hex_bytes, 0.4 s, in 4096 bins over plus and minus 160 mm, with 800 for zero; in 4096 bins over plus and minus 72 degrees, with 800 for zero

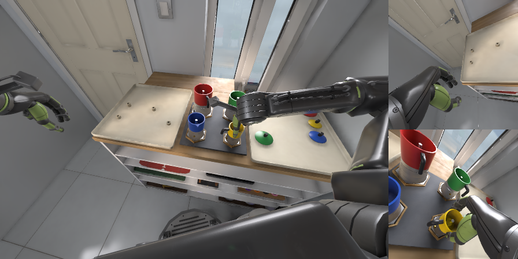R 171 406 342, 0 100 1, 43 0 90, 51, tips 9 13 124, 25 79 125, 6 80 125, -10 42 56, -22 42 51. L -413 297 271, 1 100 1, 36 1 -93, 31, tips 16 -24 124, 23 -69 125, 6 -70 125, -10 -40 66, -21 -39 59. Base. Camera 501, 0 77 64, 100 0 0

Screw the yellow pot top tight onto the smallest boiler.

7F07FF7FE8027FD9ACA4383E80B7F78008008008008008008038197F18008008008068077FB800800800AF0800800800800800800800800800800800800800800800800800800
